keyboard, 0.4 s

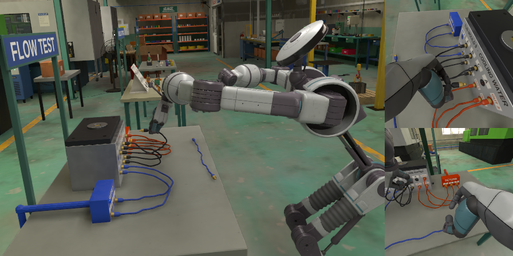R 21 474 1919, -22 83 -51, -92 0 39, 10, tips 24 37 133, 26 80 135, 9 54 93. L -231 503 1699, -50 81 30, -11 -40 91, 0, tips 24 -46 133, 28 -65 136, 9 -56 78. Base. Camera 667, -1 28 96, 100 5 0

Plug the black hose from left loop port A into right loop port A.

L> a41 f27 w5 i1 q7 l1
